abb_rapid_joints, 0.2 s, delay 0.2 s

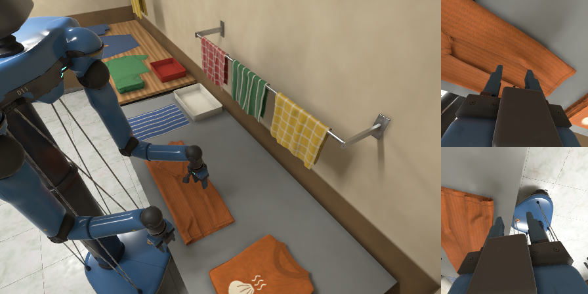R joints -17 -5 107 2 -98 44, 402 -110 112, 6 6 -100, -44 -89 -8, 50. L joints -2 1 100 -4 -98 61, 455 222 112, 5 7 -100, 87 -49 1, 50. Torso joints 806. Base. Camera 734 -529 1133, -16 70 -70, 98 22 -1
T_ROB_R: MoveAbsJ [-16.6,-5.2,107.1,2.4,-97.5,43.5], vmax, fine, tool0;
T_ROB_R: g_MoveTo 50.1;
T_ROB_L: MoveAbsJ [-1.5,1.2,100.2,-4.2,-98.3,61.3], vmax, fine, tool0;
T_ROB_L: g_MoveTo 49.9;
Set_torso [806.0];
Set_base [0.0,0.0,0.0];

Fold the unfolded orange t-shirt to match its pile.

T_ROB_R: MoveAbsJ [-19.6,-2.1,103.8,2.4,-97.6,29.8], vmax, fine, tool0;
T_ROB_L: MoveAbsJ [-3.7,7.6,92.5,-3.2,-96.9,59.0], vmax, fine, tool0;
Set_base [0.1,0.0,0.0];
